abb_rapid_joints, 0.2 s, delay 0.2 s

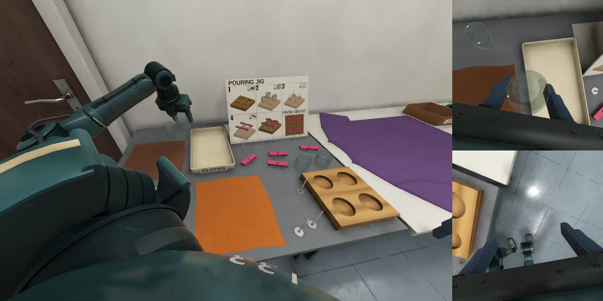R joints 80 41 -71 87 -99 102 -136, 521 -229 113, 0 0 -100, 0 -100 0, 110. L joints 130 107 -111 108 69 -88 35, 355 594 159, 36 26 -90, 58 -82 -1, 59. Torso joints 306. Base. Head 46 40. Camera 88 61 464, 53 55 -64, 72 -70 0
T_ROB_R: MoveAbsJ [79.6,40.9,-70.9,86.6,-98.7,101.6,-136.5], vmax, fine, tool0;
T_ROB_R: g_MoveTo 110.0;
T_ROB_L: MoveAbsJ [129.6,107.4,-111.2,108.3,68.7,-88.4,34.9], vmax, fine, tool0;
T_ROB_L: g_MoveTo 58.6;
Set_torso [306.2];
Set_base [0.0,0.0,0.0];
Set_head [45.8,40.1];

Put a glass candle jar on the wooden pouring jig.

T_ROB_R: MoveAbsJ [79.5,41.0,-70.9,86.7,-98.8,101.5,-136.5], vmax, fine, tool0;
T_ROB_L: MoveAbsJ [127.4,99.1,-112.8,116.2,73.1,-86.0,42.6], vmax, fine, tool0;
T_ROB_L: g_MoveTo 53.7;
